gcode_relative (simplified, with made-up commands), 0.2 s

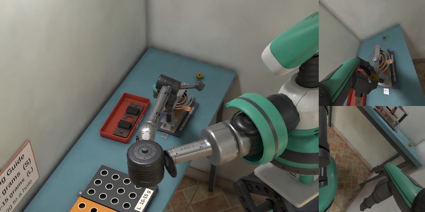R 262 -200 693, 0 0 -100, 70 71 0, 96, tips 15 -12 123, 21 106 124, 4 106 125, -12 107 122, -28 104 102. L 434 207 916, 0 1 -100, -86 51 1, 18, tips 15 -30 124, 23 -64 125, 6 -62 125, -9 -41 61, -21 -40 55. Base. Camera -554 938 2123, 59 -41 -70, -57 -82 0

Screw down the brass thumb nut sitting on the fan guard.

T2 G91 G1 X0.3 Y0.0 Z-0.1 A-0.2 B-0.2 C-19.0 S3.8
T2 M100 (ring) -0.9 0.0 -2.5
T2 M100 (little) -0.4 0.2 -1.6
